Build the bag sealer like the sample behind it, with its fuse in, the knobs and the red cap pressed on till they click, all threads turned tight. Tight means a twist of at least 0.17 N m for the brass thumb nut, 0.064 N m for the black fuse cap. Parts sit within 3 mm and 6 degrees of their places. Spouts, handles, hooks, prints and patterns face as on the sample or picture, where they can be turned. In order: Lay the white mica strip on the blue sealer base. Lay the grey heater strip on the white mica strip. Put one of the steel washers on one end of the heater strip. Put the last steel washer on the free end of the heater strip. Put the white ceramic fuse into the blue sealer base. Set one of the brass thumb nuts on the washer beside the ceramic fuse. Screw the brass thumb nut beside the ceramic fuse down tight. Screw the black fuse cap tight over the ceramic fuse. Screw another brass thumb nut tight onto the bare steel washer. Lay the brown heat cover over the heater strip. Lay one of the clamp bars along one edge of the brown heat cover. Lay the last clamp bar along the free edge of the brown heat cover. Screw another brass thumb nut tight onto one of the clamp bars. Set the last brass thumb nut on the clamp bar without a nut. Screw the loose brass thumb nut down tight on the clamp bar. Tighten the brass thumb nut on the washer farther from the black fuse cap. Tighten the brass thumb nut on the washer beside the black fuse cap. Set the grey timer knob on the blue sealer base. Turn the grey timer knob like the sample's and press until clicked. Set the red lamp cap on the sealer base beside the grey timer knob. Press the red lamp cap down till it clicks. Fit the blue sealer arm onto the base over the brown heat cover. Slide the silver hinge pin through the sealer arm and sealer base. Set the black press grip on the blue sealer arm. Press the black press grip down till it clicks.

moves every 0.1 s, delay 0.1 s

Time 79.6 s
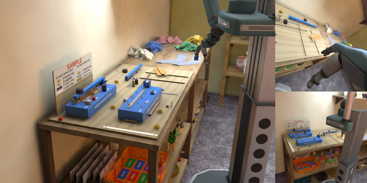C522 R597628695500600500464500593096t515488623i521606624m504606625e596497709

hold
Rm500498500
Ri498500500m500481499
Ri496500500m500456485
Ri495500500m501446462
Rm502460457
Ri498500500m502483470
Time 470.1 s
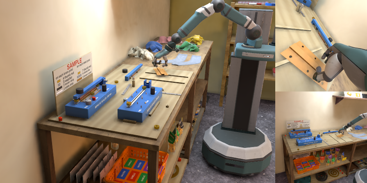C522 R542666778500600501401500489019t517523607i517571608m506543574e638555792

R500516500
R500511500
R500508500
R500504500
hold
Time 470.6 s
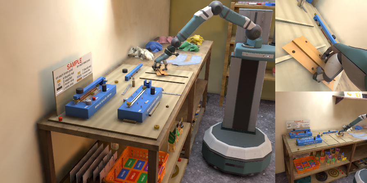C522 R542672778500600501401500489019t517523607i517570607m506543574e635560791

hold
Rt500505500i500496501
hold
Ri500496501
Ri500495500
Rt500497499i501495500
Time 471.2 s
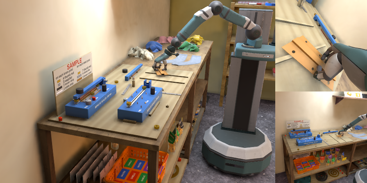C522 R542672778500600501401500489013t517527607i517567608m506543574e635560791

Ri501495500
Rt500497500i500496501
Ri500496501
Ri500496500
Ri501495500
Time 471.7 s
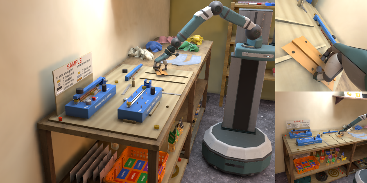C522 R542672778500600501401500489013t517524606i518561608m506543574e635560791

Ri501495500
Rt500501500i500499500
Rt500505499i500498499m500500498
Rt501508498i501496497m500500497
Ri501495497m500500497
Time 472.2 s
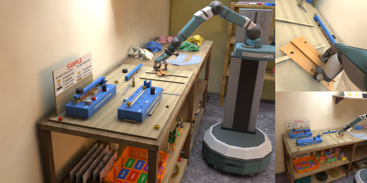C522 R542672778500600501401500489010t517525607i519557608m506543574e635560791

Rt500505497m500500497
Rm500500497
Rm500500497
hold
R500500500m500500497
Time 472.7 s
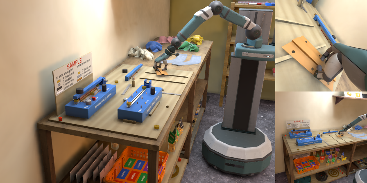C522 R542672778500600501401500489009t518528607i518560608m506543568e635560791

R500496500
R499492500m500500497
R500487501
R500479501i501492496m500501498
R500468500
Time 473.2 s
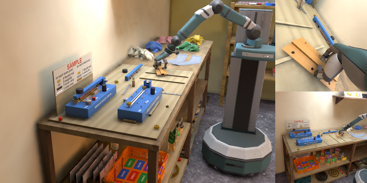C522 R542668778500600501401500489009t518528607i518560608m506544564e636558791

R500458500
R501453500
R500457500
R500464500
R500476500
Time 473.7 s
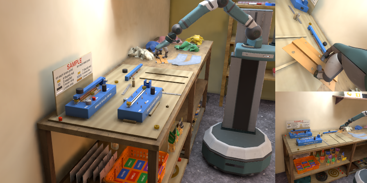C522 R542647778500600501401500489009t518528607i518560608m506544564e644547792

hold
hold
hold
hold
R500499500
hold
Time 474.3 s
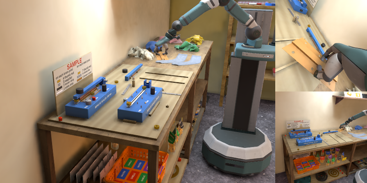C522 R542642778500600501401500489009t518528607i518560608m506544564e646545792

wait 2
B501500500
B505500500
B510500500
B516500500
B521500500
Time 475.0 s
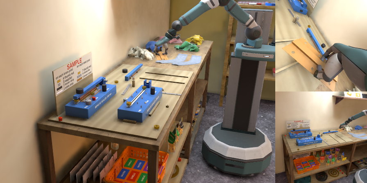C522 R541642777500600501401500489009t518528607i518560608m506544564e645545791

B526500500
B532500500
B537500500
B541500500
Rt499503497m500501499 B545500500
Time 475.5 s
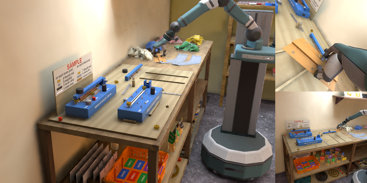C522 R537642762500600501401500489009t518528607i518560608m506544564e641545776

R500500500 B550500500
B554500500
B558500500
B561500500
B565500500
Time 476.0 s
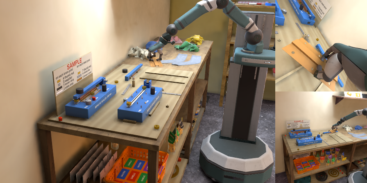C522 R528642737500600501401500489010t517528607i518560608m506545563e632545751

B567500500
B570500500
B572500500
B574500499
B574500499
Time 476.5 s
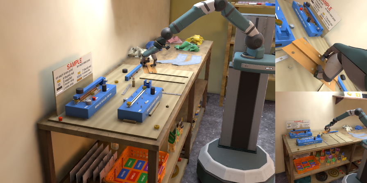C522 R517642703500600501401500489010t517528607i518560608m506545563e621545717

Rt498503498i502491495 B575500500
B576500500
B576500500
B577500500
B576500500
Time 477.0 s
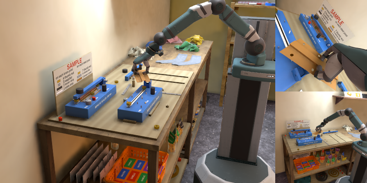C522 R504642665500600501401500489009t516528607i519560608m506545563e608545679

B575500500
B573500500
B571500500
B569500500
B567500500
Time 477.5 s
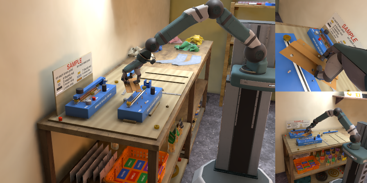C522 R491642627500600501401500489009t516528607i519560608m506545563e595545641

B564500500
B561500500
B557500500
B553500500
B549500500
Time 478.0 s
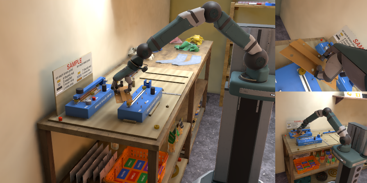C522 R480642596500600501401501489009t516528607i519560608m506545563e585545610

B545500500
B541500500
B536500500
B531500500
B525500500
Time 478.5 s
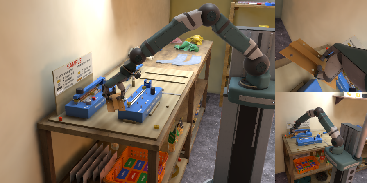C522 R473642573500600501401501489009t516528607i519560608m506545563e577545588

B520500500
B515500500
B510500500
hold
hold
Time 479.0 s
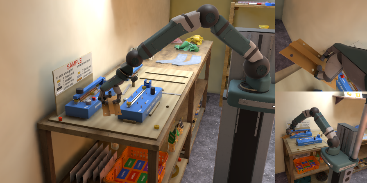C522 R470642564500600501401501489009t516528607i519560608m506545563e574545578

hold
R507500513500502500500
R515501527500505500500
R521501540500507500500
R524502546500508500500
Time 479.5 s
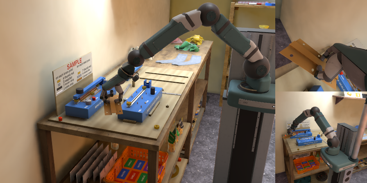C522 R473643569500600501400500492009t516528607i519560608m506545563e576543580

R525503549500509500500t500503498
R525502549500509500500
R526502550500509500500
R526502550500509500500
R526502550500510499500
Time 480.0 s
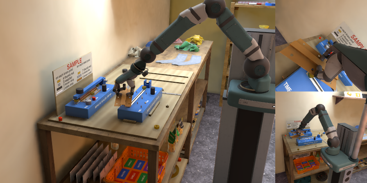C522 R486644594500600501400500508009t517528607i519560608m506545563e584536589

R525503550500510499500
R524507550500510500500
R523511546500510500500
R517517534500507500500
R511521521501504500500
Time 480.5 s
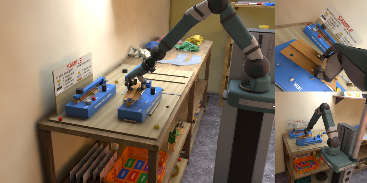C522 R499647619500600500404500526009t517528607i519560608m506545563e589533598

R505514510
R502505504
hold
hold
R500501500498503500500
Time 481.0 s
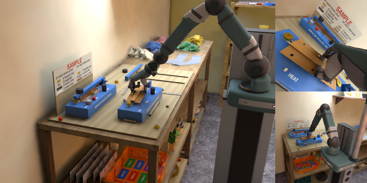C522 R502653624500600501404499530009t517528607i519560608m506545563e587535601

R500502501497505500500
R500504501497505500500
R500505501497504501500
R500506500
R500508500
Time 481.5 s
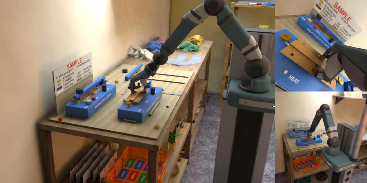C522 R502654624499600496407501536009t517528607i519560608m506545563e586536601

R500509500
R500508500
R501505500500500500500
hold
hold
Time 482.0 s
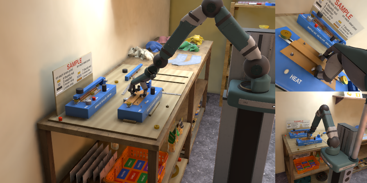C522 R502658624499600496407500536009t517528607i519560608m506545563e584538602

hold
Rt500501499i500496498
Rt499500500i500499500
Rt500498500i500502500
Rt499495501i500504500
Rt499492501i499510499m500499503
Rt500496499m500499506
Rt501501498i499505499
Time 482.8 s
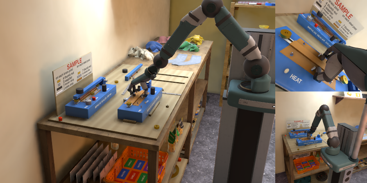C522 R502658624499600496407500536019t516521608i518567608m506545564e584538602

Rm500500506
R500496500m500500505
R500489500m500499505
R500481500
R500475500
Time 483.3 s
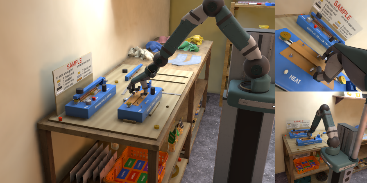C522 R502655624499600496407500536018t517524606i517570607m506544573e585537601

R500478500
R500488500
hold
hold
hold
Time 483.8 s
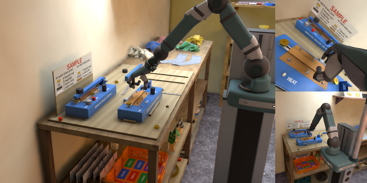C522 R502648624499600496407500536017t517524606i517570607m506543574e590533600

B503500500
B510500500
B519500499
B529500499
B539500498
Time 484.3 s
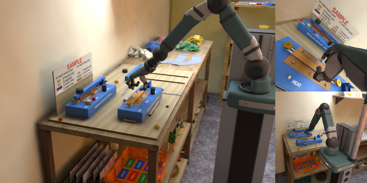C522 R500648620499600496407500537017t517524606i517570607m506543574e588533596

B548500498
B554500497
B560500497
B565500497
B569500497
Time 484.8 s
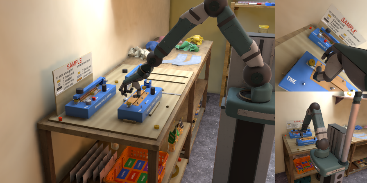C522 R491648595499600496407500537017t517524606i517570607m506543574e580533572

B570500497
B570500497
B569500497
B566500497
B561500497
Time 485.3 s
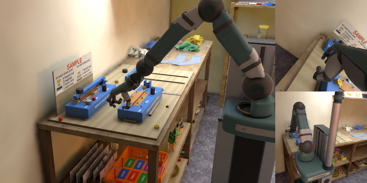C522 R479648561499600496408500538017t517524606i517570607m506543574e568533538

B555500497
B548500498
B540500498
B531500499
B521500499
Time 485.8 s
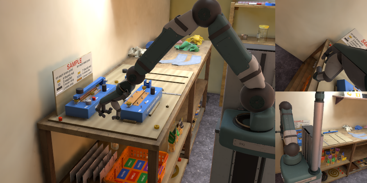C522 R471648537499600496408500539017t517524606i517570607m506543574e559533512

B511500500
B503500497
B500500491
B499500481
B500500471
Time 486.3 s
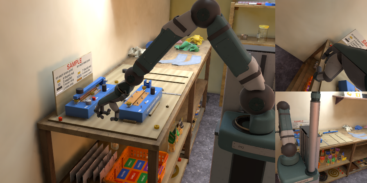C522 R470648537499600496409500541017t517524606i517570607m506543574e557533508

R500500500 B500500462
B500500453
B500500445
R501500501 B500500438
B500500431
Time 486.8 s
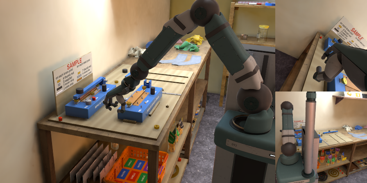C522 R477648559498600496417500555017t517524606i517570607m506543574e558533515

B500500426
B500500422
R500500500 B500500420
B500500417
B500500417
